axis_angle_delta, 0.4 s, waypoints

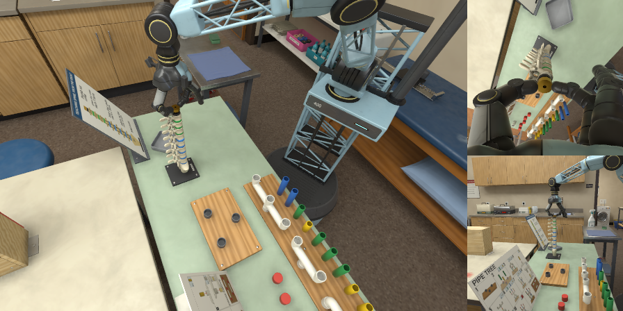R 703 -390 380, 0 0 -100, -100 -2 0, 23, tips 0 -25 157, 30 96 176, 0 21 160, -30 94 176. Base. Camera 1106 129 934, -53 -34 -78, -62 78 8

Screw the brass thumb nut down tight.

position: 0.0 0.0 -0.2; gripper: 2.6; thumb: 0.0 -0.3 0.0; index: 0.0 0.2 0.0; middle: 0.0 0.2 0.0; ring: 0.0 0.0 0.0
base: 0.0 0.0 0.0
